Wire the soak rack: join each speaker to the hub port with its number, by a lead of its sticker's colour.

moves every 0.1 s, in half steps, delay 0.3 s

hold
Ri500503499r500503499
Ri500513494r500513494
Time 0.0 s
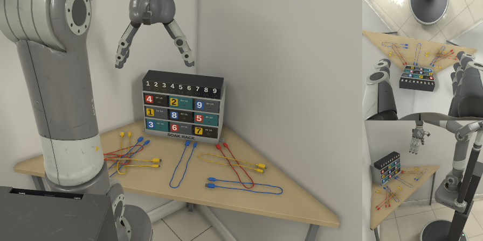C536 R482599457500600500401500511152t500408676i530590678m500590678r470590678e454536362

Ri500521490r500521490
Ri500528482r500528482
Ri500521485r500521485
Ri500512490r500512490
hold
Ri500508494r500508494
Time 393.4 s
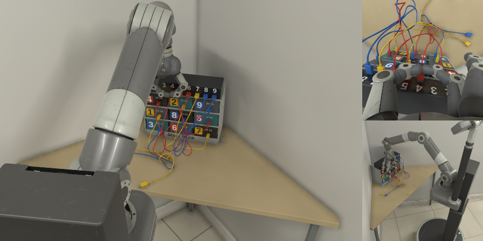C536 R487677534509599494402509515000t500488659i530604671m500506661r470604672e481575446

Rt500518488i500499501m500473479r500499500
hold
Rt500519487i500498501m500473478
R501500511t500513491i500504497m500481485r500505497
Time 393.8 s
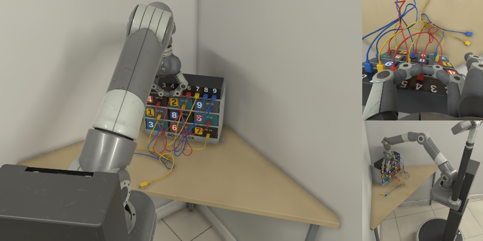C536 R487677535509599494402509515000t500488659i530604672m500506661r470602672e481576446

R501500502t500501496i500514491m500498494r500512492
Rt500493499i500516489m500510498r500519487
Rt500491500i500516489m500513499r500518487
R499498503t500491501i500510491m500514501
Rt500493500i500507494m500507501
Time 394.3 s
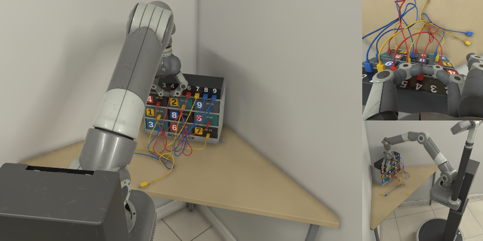C536 R487677535509599495402509515000t500487657i530615665m500507659r470612666e481575445

R500500496t500498500m500501501
R497498490m500499500
R492486481500498500500t500501500
R486476474500496500500m500499500
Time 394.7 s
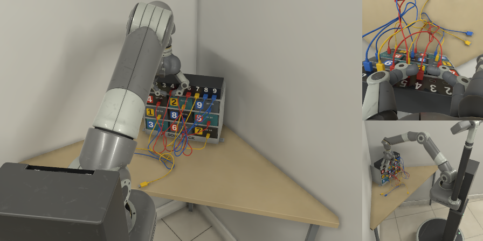C536 R487677535509600495401509514018t500478658i530625657m500519660r470624657e481574445

R465476464501486502500
R443486458502474504500e498460462
R426504458502462504500
R416524466503452505500
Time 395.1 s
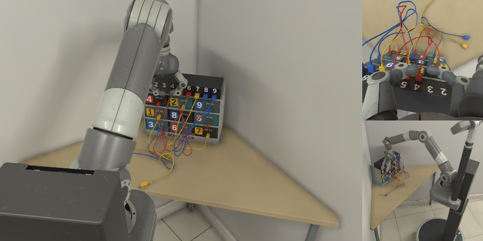C536 R483673529509600496401509509016t500479658i530625657m500518660r470624657e480568440

R414540475503444505500
R420550482501440506500
R428558488501438506500
R435562496501436506500
